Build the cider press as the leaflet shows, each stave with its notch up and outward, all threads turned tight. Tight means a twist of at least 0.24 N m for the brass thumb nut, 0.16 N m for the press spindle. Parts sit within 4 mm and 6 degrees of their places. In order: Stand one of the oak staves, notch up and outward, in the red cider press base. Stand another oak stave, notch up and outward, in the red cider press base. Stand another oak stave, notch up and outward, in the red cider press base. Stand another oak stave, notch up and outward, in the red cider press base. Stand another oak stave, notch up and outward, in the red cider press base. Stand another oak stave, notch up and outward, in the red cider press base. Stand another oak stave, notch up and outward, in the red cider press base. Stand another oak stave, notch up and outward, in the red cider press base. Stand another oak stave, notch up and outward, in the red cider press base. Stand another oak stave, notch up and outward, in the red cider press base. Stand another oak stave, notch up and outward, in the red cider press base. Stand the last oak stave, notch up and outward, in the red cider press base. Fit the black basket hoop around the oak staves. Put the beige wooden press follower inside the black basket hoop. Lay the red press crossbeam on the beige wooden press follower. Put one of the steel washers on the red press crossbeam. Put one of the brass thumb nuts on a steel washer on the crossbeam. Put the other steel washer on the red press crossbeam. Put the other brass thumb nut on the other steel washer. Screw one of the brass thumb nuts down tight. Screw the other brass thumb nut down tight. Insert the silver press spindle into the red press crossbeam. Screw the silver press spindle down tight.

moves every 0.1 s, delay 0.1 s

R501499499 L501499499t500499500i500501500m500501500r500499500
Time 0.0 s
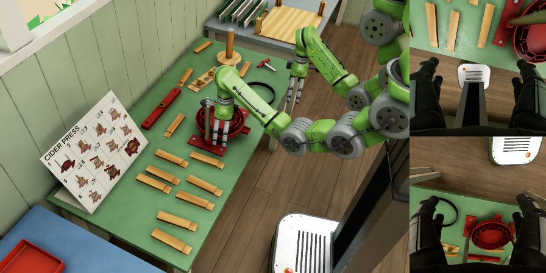C547 R595749548500600500475500403126t518426647i518574647m482574647r482426647e640711491 L516749486500600500525500597126t518574647i518426647m482426647r482574647e572705436

R499499504t500506500i500494500m500494500r500506500 L506496497t500494500i500506500m500506500r500494500
R495499511t500512500i500489500m500489500r500511500 L514492495t500488500i500512500m500512500r500488500
R489499524t500511500i500489500m500489500r500511500e485493520 L527486492t500489500i500512500m500512500r500488500e506504497
R483500538t500509499i500489499m500489499r500510499 L540480490t500491500i500511500m500511500r500489500
R480499546t500506500i500489500m500489500r500511500 L541480490t500494500i500511500m500511500r500489500
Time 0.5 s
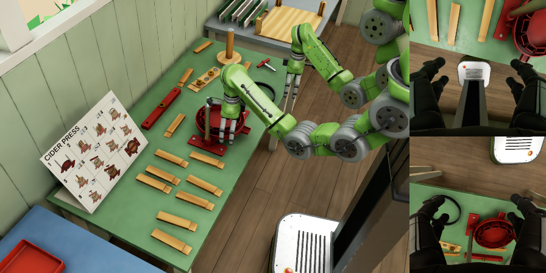C547 R591749556501600499475500403108t518438647i518562647m482562647r482438647e637710495 L524745484500600500525500597107t518562647i518438647m482438647r482562647e575707435

R479499548t500505500i500489500m500489500r500511500 L532484491t500495500i500511500m500511500r500489500
R482498541t500505500i500488500m500488500r500512500 L519490494t500495500i500511500m500511500r500489500
R487498529t500507500i500489500m500489500r500511500 L507496497t500493500i500511500m500511500r500489500
R492499515t500508500i500489500m500489500r500511500 Lt500492500i500511500m500511500r500489500
Rt500508500i500488500m500488500r500512500 Lt500491500i500512500m500512500r500488500
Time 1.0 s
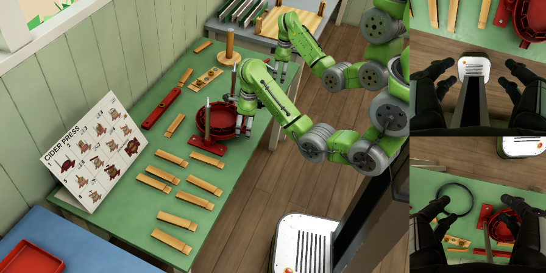C547 R582749577500600499475499403082t518447647i518545647m482545647r482454647e624708515 L535739481500600500525500597082t518552647i518454647m482454647r482546647e585704429

Rt500509500i500488500m500488500r500512500 Lt500491500i500512500m500512500r500488500
R502498498t500509500i500489500m500489500r500511500 L502499498t500491500i500512500m500512500r500488500
Rt500509500i500495500m500495500r500505500 Lt500492500i500512500m500512500r500488500
Rt500510500i500496500m500496500r500504500 Lt500490500i500513500m500513500r500487500
Rt500501500 Lt500488500i500512500m500512500r500488500
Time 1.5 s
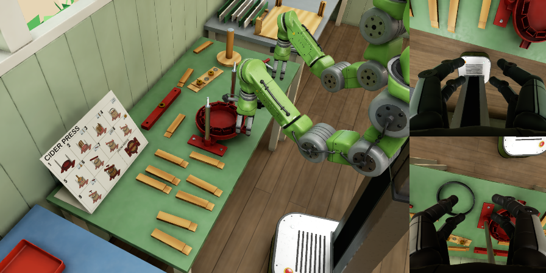C547 R582749577500600500475500403055t518461647i518532647m482532647r482468647e623708516 L535739481500600500525500597051t518539647i518472647m482472647r482528647e585704429

Rt500512498i500480495m500480495r500521495 L501500499t500488500i500506500m500506500r500494500
R501499498t500503500i500499500m500499500r500501500 Lt500487500i500504500m500504500r500496500
Rt500505500 Lt500495498i500509497m500509497r500491497
Rt500501501r500491502 Lt500482493i500528488m500528488r500472488
Lt500496500i500499500m500499500r500501500
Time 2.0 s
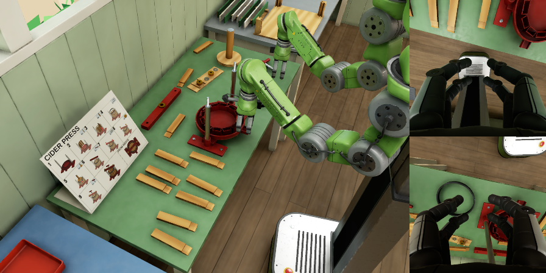C547 R582749577500600500475500403042t518469646i518527647m482527647r482473647e623708515 L535739481500600500525500597022t518522646i518485646m482485646r482515646e585704429

Lt500490497i500510496m500510496r500490496
Lt500505503i500485505m500488504r500512504 B501496502
Li500490503 B502490505
Lt500505503 B504484508
B506478510
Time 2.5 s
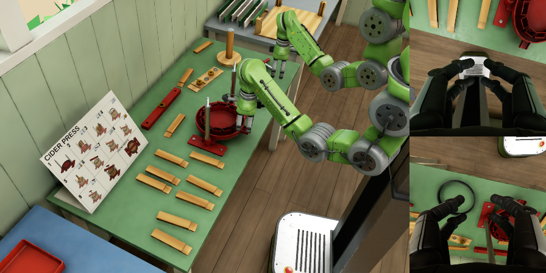C547 R581749578500600500476500403043t518471647i518529647m482529647r482471647e623708517 L535739482500600500524500597017t518518646i518485646m482485646r482515646e585704431

B507471513
B509465516
R501500501 B510461519
B512456521
B513452523
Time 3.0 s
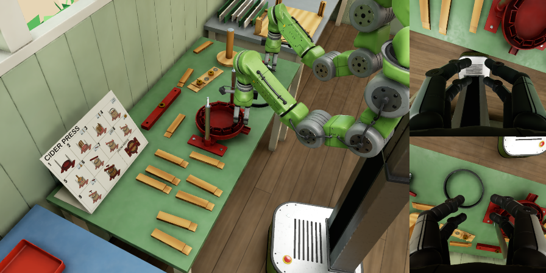C547 R572749593500600500482500402043t518471647i518529647m482529647r482471647e618708533 L533739495500600500518500598021t518519647i518482646m482482646r482518646e585704444

B514448525
B514445526
B515442527
B516441528
B516440529
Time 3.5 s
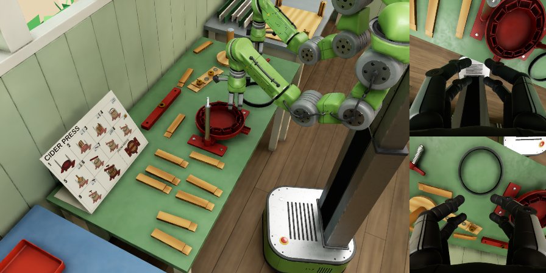C547 R557749616500600500492500400043t518471647i518529647m482529647r482471647e609708559 L527739514500600500508500600021t518519647i518482646m482482646r482518646e584704468

B516439529
B516439529
B516440529
B516442528
B515444526
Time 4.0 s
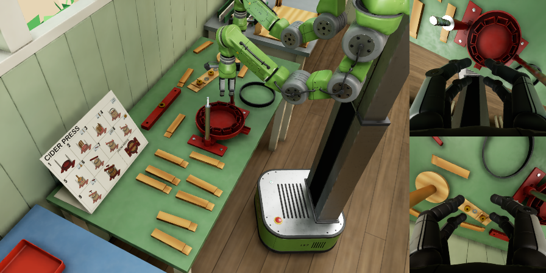C547 R538749640500600500502500400043t518471647i518529647m482529647r482471647e596708589 L519739535500600500497500600021t518519647i518482646m482482646r482518646e581704495

B514447525
B513451524
B512455522
B510460519
B509464517
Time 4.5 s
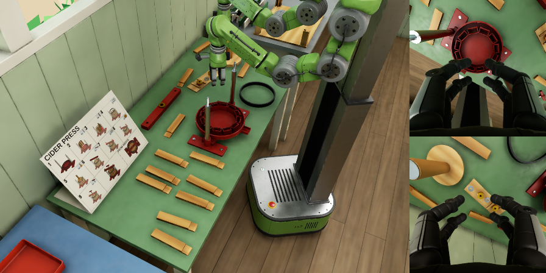C547 R520749657500600500511500401043t518471647i518529647m482529647r482471647e581708612 L510739551500600500489500599021t518519647i518482646m482482646r482518646e575704518

B508470514
B506475511
B504482508
B503488506
hold
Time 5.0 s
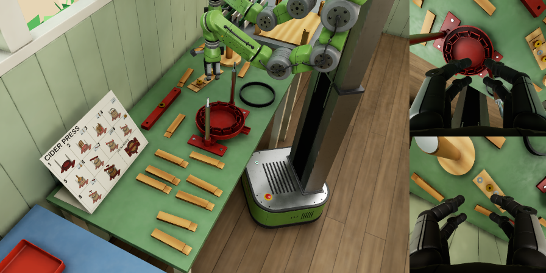C547 R510749666500600500516500401043t518471647i518529647m482529647r482471647e573708625 L505739560500600500484500599021t518519647i518482646m482482646r482518646e572704530

hold
hold
hold
hold
hold
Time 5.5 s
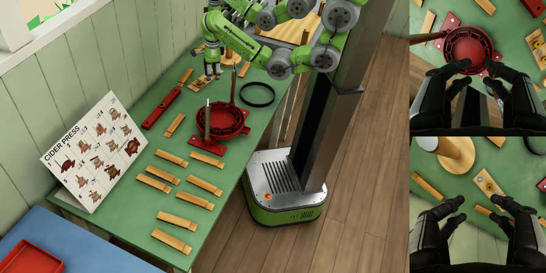C547 R510749665500600500516500401043t518471647i518529647m482529647r482471647e572708626 L505739559500600500484500599021t518519647i518482646m482482646r482518646e571704531

hold
hold
hold
hold
R501500499 L502500499
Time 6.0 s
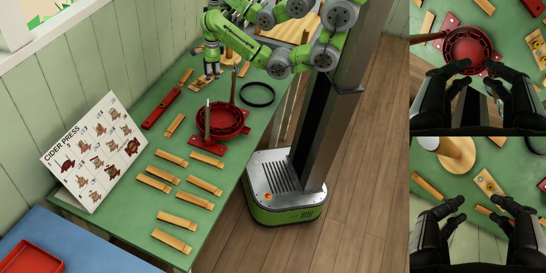C547 R509749666500600500516500401043t518471647i518529647m482529647r482471647e572708626 L505739560500600500484500599021t518519647i518482646m482482646r482518646e571704531

R501504500e499505501 L501504500e499504501
R501509500e499510500 L501510500e499510500
R501515499e500516500 L501516499e499516500
R501521499e500520500 L501520499e499521500
R501525499e500524500 L501525499e499525500
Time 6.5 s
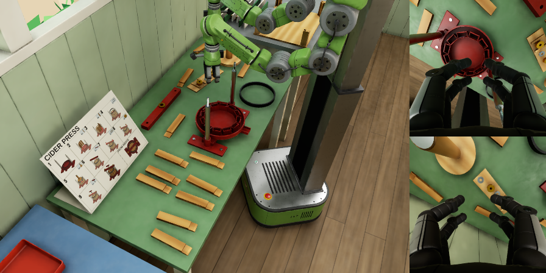C547 R509755666500600500516500401043t518471647i518529647m482529647r482471647e572712626 L505745560500600500484500599021t518519647i518482646m482482646r482518646e571708531

R501525499e500525500 L501526499e499526500
R501522499e500523500 L501523499e499523500
R502520499e500522500 L501520499e499521500
R502520499e499521500 L502520499e499521500
R501520499e499521500 L502520499e499521500
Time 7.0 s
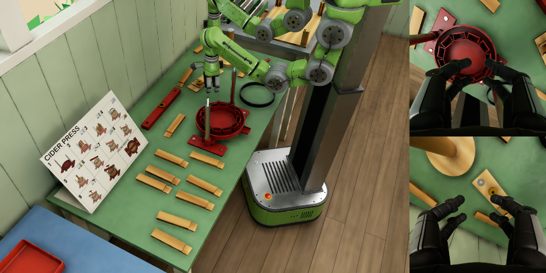C547 R510768666500600500516500401043t518471647i518529647m482529647r482471647e572725626 L505758560500600500484500599021t518519647i518482646m482482646r482518646e571721531

R501520499e499521501 L501521499e499521500
R501520500e499522501 L501521499e499521500
R501521500e499522500 L501521499e499521500
R501520499e499521500 L501520500e499521500
R501519499e500520500 L501520500e499521500
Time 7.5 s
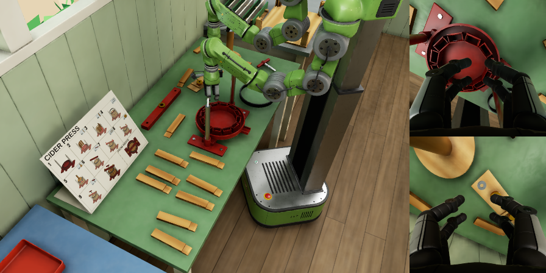C547 R510780666500600500516500401043t518471647i518529647m482529647r482471647e572736626 L505770559500600500484500599021t518519647i518482646m482482646r482518646e571733531

R501519499e499520500 L501520499e499521500
R501521499e499521500 L501520499e499521500
R501519499e499521500 L501518499e499520500
R501514500e499518501 L501515499e499517500
R501508500e499513501 L501510499e500512501
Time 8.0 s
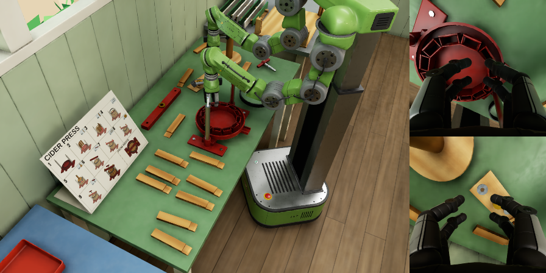C547 R510790666500600500516500401043t518471647i518529647m482529647r482471647e572748626 L505780560500600500484500599021t518519647i518482646m482482646r482518646e571744531

R501503499
hold
hold
hold
R500500501
R498502507500497500500
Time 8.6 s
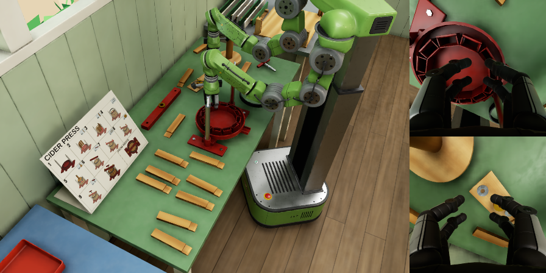C547 R510792666500600500516500401043t518471647i518529647m482529647r482471647e572751626 L505782560500600500484500599021t518519647i518482646m482482646r482518646e571747531

R494505515500493499500
R488509528500488499500
R484512541500483499500
R482511550500480499500
R482508554501479500500
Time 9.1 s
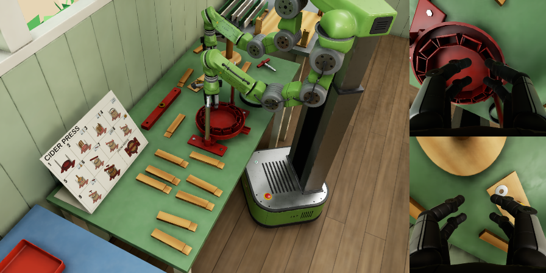C547 R505796678502600499533499405043t518471647i518529647m482529647r482471647e564749634 L505782560500600500484500599021t518519647i518482646m482482646r482518646e571747531

R483505555501479501500
R486501555501479502500
R489497555501479503500
R492494551501481503500
R495494539501486502500
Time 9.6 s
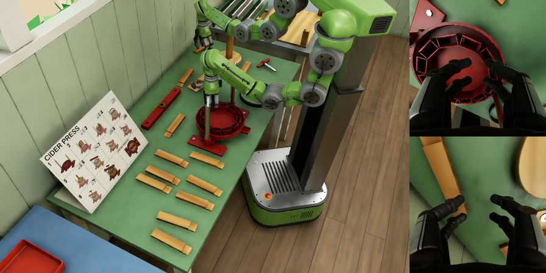C547 R496799707502600499566498425043t518471647i518529647m482529647r482471647e550738654 L505782560500600500484500599021t518519647i518482646m482482646r482518646e571747531

R498495525501490502500
R500496512
hold
hold
hold
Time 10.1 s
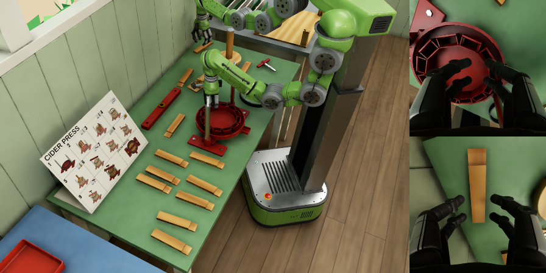C547 R494797720500600500577500436043t518471647i518529647m482529647r482471647e546730663 L505782560500600500484500599021t518519647i518482646m482482646r482518646e571747531

R501505499
R501510499
R501516498
R501518498t500503500i500497500m500497500r500503500
R501516498t500506500i500495500m500495500r500505500
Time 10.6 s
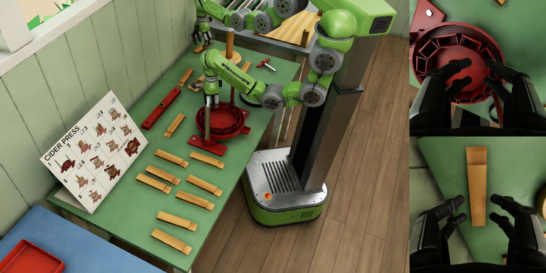C547 R494802719500600500577500436043t518471647i518529647m482529647r482471647e546731663 L505782560500600500484500599021t518519647i518482646m482482646r482518646e571747531

R501510499i500495500m500495500r500505500
R501505499t500506500i500495500m500495500r500505500
Rt500502499i500498499m500498499r500502499
R502500499t500505498i500493498m500493498r500507498
Rt500508497i500488496m500488496r500512496
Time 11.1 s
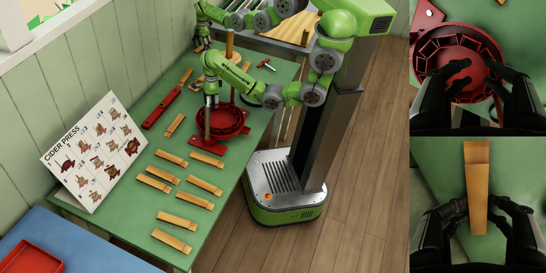C547 R494807719500600500577500436030t518478647i518524647m482524647r482477647e546731663 L505782560500600500484500599021t518519647i518482646m482482646r482518646e571747531

Rt500510497i500486496m500486496r500513496
hold
Rm500488497
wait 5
R502498498
hold
hold
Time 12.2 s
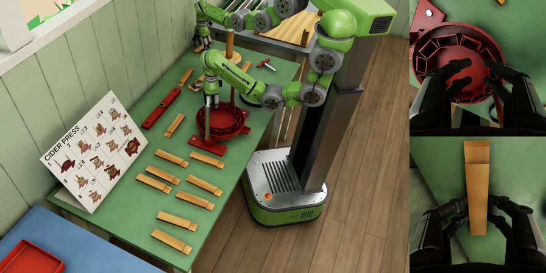C547 R494807719500600500577500436027t518479646i518522646m482522646r482479646e546732663 L505782560500600500484500599021t518519647i518482646m482482646r482518646e571747531

hold
R501492500
R503484500
R512479501
R524479502
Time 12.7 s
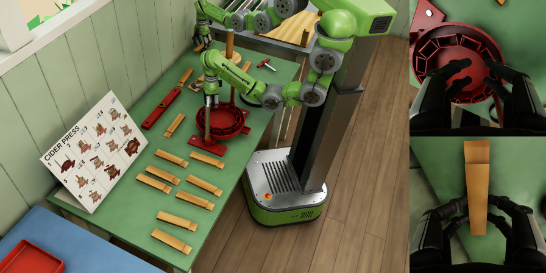C547 R494804719500600500577500436027t518479646i518522646m482522646r482479646e547732662 L505782560500600500484500599021t518519647i518482646m482482646r482518646e571747531

R536485505
R542493506
R535498504
R524499503
R512499501
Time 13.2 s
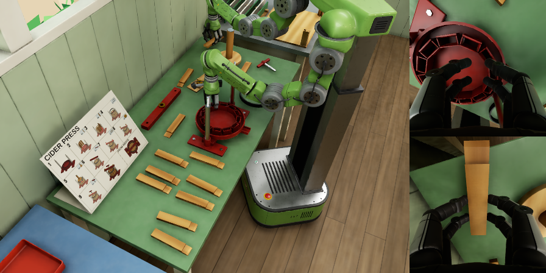C547 R511798722499600500577501436027t518479646i518522646m482522646r482479646e557738659 L505782560500600500484500599021t518519647i518482646m482482646r482518646e571747531

hold
hold
hold
hold
R502495500 L502495499
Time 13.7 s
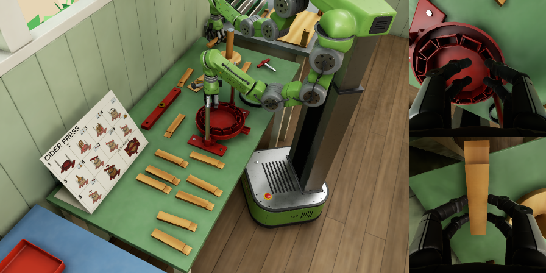C547 R514798722500600500577500436027t518479646i518522646m482522646r482479646e559738659 L505782560500600500484500599021t518519647i518482646m482482646r482518646e571747531

R501489500e499489501 L502489499e499490501
R501482499e499481501 L501483499e499483501
R501476499e499476501 L501477499e499477501
R502472499e499475501 L502473499e499473501
R501471499e499475501 L502472499e499472501
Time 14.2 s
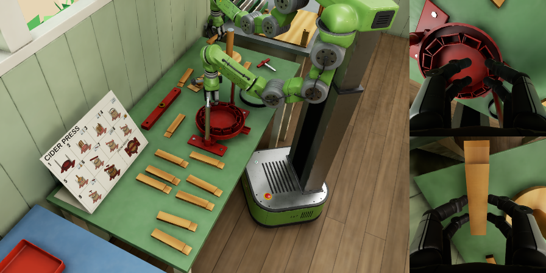C547 R514792722500600500577500436027t518479646i518522646m482522646r482479646e559732659 L505775560500600500484500599021t518519647i518482646m482482646r482518646e571740531

R501473499e499475501 L501474499e499474501
R501475499e499476501 L501475499e499476501
R501476499e499476501 L501475500e499476501
R501476499e499477501 L501477500e499477501
R501477499e499478501 L501478499e499478501
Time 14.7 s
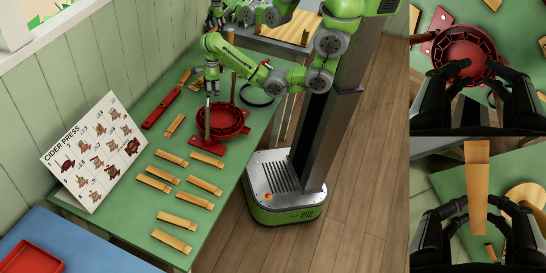C547 R514777722500600500577500436027t518479646i518522646m482522646r482479646e559719659 L505761560500600500484500599021t518519647i518482646m482482646r482518646e571726531

R501479499e499478501 L501479499e499480501
R501479499e499478501 L501479499e499480501
R501480498e500479501 L501480499e499481501
R501483499e500481501 L501484499e500484500
R501490499e500487500 L501491499e500491500
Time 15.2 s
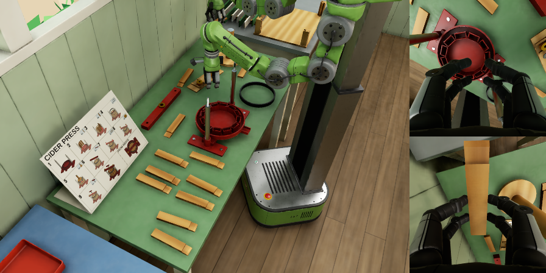C547 R514766722500600500577500436027t518479646i518522646m482522646r482479646e559707659 L505750560500600500484500599021t518519647i518482646m482482646r482518646e571715531

Re500494500 Le499497500
L502499499
hold
hold
R502498499
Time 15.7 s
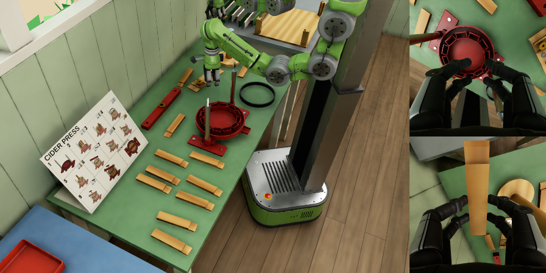C547 R514764722500600500577500436027t518479646i518522646m482522646r482479646e559704659 L505748560500600500484500599021t518519647i518482646m482482646r482518646e571713531

R499500495502498499500 L501499499
R492504488507495497500
R484511477515490494500
R477516464525485490500
R479514456533482490500 L501498503500497500500
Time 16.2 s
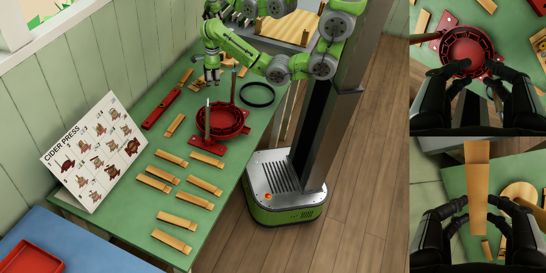C547 R509768716506599516583504445027t518479646i518522646m482522646r482479646e558708652 L505748560500600500484500599021t518519647i518482646m482482646r482518646e571713531

R487507454539481493500 L501496510500492500500
R494500454541482499500 L501492523500484500500
R498495453542485505500 L500488539500475501500
R496495450541487511500 L499485550500469501500
R489499444540487515500e528512483 L498484555501466500500e484482530
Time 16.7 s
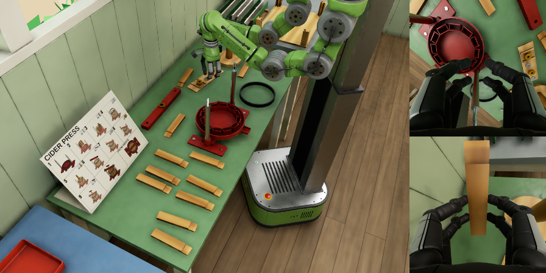C547 R503768693496562579595527484027t518479646i518522646m482522646r482479646e575725620 L504744572500600499456501590021t518519647i518482646m482482646r482518646e568710537

R486503439537484517500 L497484556501464500500
R489506435535478517500e524513495 L497484556501463501500e486475533
R499507433532472512500e514512498 L498484554501464501500e488472532
R508501433528467505500 L499484551501466501500
R516496434524462497500 L500486543501471501500
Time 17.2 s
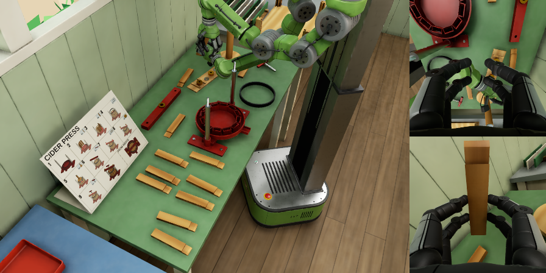C547 R497768659452499588579543543027t518479646i518522646m482522646r482479646e592731614 L502736602501600499410501544021t518519647i518482646m482482646r482518646e560698554

R519492437521461490500 L501491530501479501500
R518489439519461486500 L501493517501488501500
R516487441516463484500e560485522 Le498496504
R514488450513469485500 L500499499501499500500
R510490465509477489500
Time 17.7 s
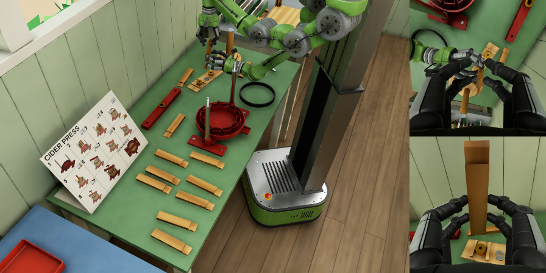C547 R504764626407494535535508594027t518479646i518522646m482522646r482479646e620725624 L502733614500600499402500519021t518519647i518482646m482482646r482518646e556691564

R506494479505486493500
hold
hold
hold
R501499499
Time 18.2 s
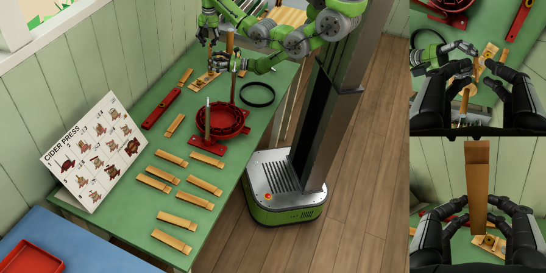C547 R506762618402501519519499598027t518479646i518522646m482522646r482479646e630721626 L502733614500600500402500519021t518519647i518482646m482482646r482518646e556691564

hold
hold
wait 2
L501498499
hold
hold
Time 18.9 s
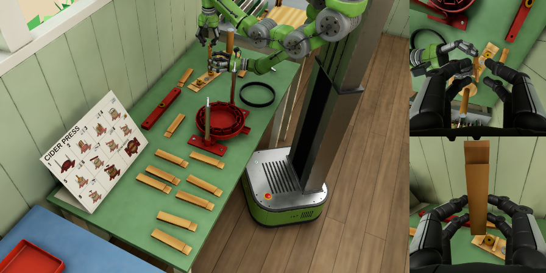C547 R506762618402501519519499598027t518479646i518522646m482522646r482479646e630721626 L502733614500600500402500519021t518519647i518482646m482482646r482518646e556691563

hold
L502504499
L502510499
L502514499
L502514499t500497500i500502500m500502500r500498500
L502511499t500495500i500504500m500504500r500496500
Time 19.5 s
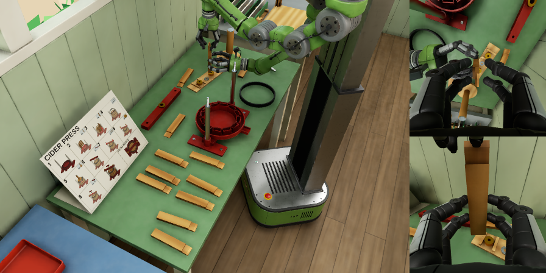C547 R506762618402501519519499598027t518479646i518522646m482522646r482479646e630721626 L502737614500600500402500519021t518519647i518482646m482482646r482518646e557693563

L502506499t500495500i500504500m500504500r500496500
L502502499t500495500i500504500m500504500r500496500
Lt500495500i500504500m500504500r500496500
Lt500495500i500504500m500504500r500496500
L501499499t500495500i500504500m500504500r500495500
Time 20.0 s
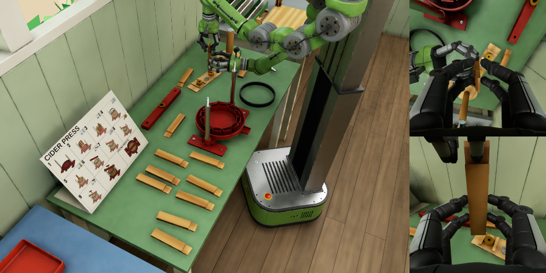C547 R506762618402501519519499598027t518479646i518522646m482522646r482479646e630721626 L502740614500600500402500519007t518511647i518487646m482487646r482513646e557695563

Lt500495500i500504500m500505500r500495500
Rt500506499i500491498m500491497r500510497 Lt500496500i500505500m500502500r500500501
Rt500502499i500497499m500497499r500503499 Lt500497500i500505500m500499500r500501500
R500498499t500499500i500501500m500501500r500499500 L501498499i500505500m500499499
Rt500499500i500501500m500501500 Lt500496498i500504498m500506498r500493497
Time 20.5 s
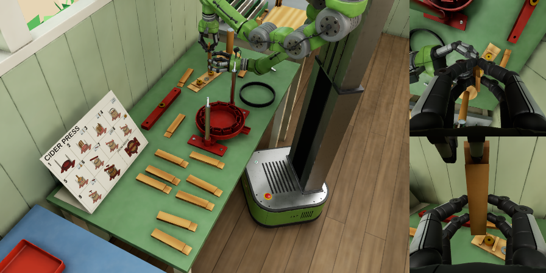C547 R506762618402501519519499598028t518478646i518523646m482523646r482478646e630721626 L502740614500600500402500519000t518506647i518492647m482489647r482512647e557695563

R501498499t500498500i500502500m500502500r500498500 Li500504497m500507498r500492497
Rt500498500i500502500m500502500r500498500 Li500504497m500507498r500492497
Rt500495500i500505500m500505500r500495500 Lt500496498
Rt500495500r500495500 Li500505498r500493498
Rt500496500
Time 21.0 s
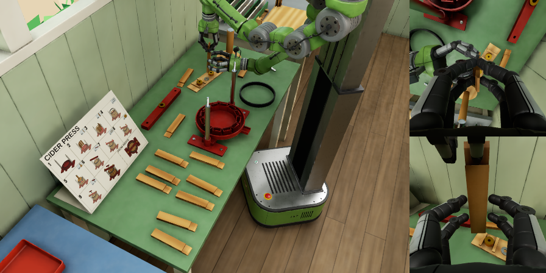C547 R506761618402501519519499598037t518474646i518527646m482527646r482474646e630721626 L502740614500600500402500519000t518504646i518492646m482490647r482510647e557695563

Rm500502500
Rt500499500
Li500504498
Lt500497498
hold
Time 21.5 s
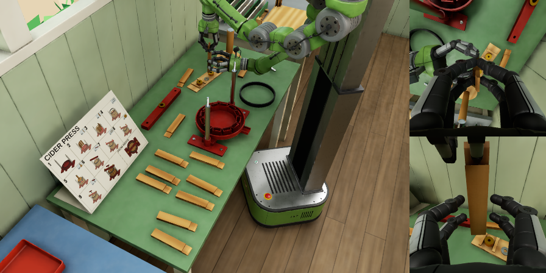C547 R506762618402501519519499598042t518471646i518529646m482529646r482471646e630721626 L502740614500600500402500519000t518504646i518492646m482490647r482510647e557695563

hold
R507499498
R515499497
R524499494 Lt500498499
R530499493 L502499498500501500500
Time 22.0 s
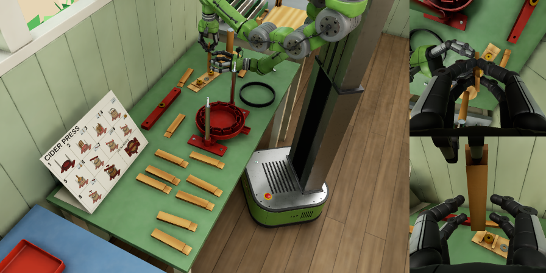C547 R510761617402501519519499598042t518471646i518529646m482529646r482471646e631720629 L502740614500600500402500519000t518504646i518492646m482490647r482510647e557695563

R526500495 L501500492500506500500
R518500497 L500502482500513500500
R509499497 L499504467500525500500
R503499497501500500500 L499506454500535500500
R501499498 L499507447500540500500
